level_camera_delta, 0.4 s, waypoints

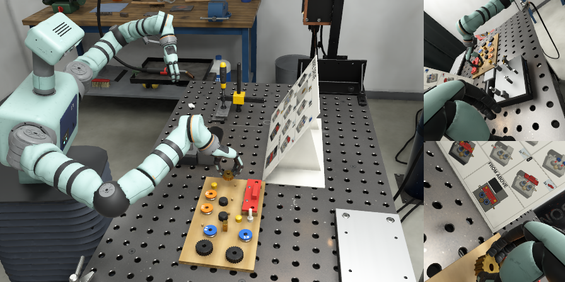R 9 755 957, 0 100 0, 99 0 11, 21, tips 12 23 104, 17 56 105, 3 59 105. L -181 622 1381, 0 100 0, -37 0 93, 35, tips 13 -16 104, 18 -63 105, 3 -63 105. Camera 814, -3 55 83, 100 5 0

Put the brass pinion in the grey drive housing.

R461435545500503500485t501515495i500488496m500495498 L500500501500500500501t500500500i500500499m500500500
